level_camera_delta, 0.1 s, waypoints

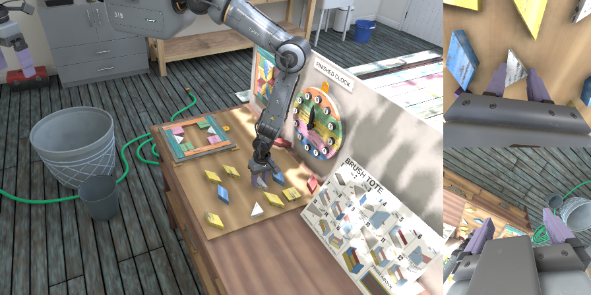R -547 399 822, 0 100 0, -91 0 41, 94. L 164 998 1003, 0 100 0, -91 0 -40, 39. Base. Camera 1034, 0 63 78, 100 -1 0

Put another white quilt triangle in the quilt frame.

R500501500 L500480500499500501489 B500500500
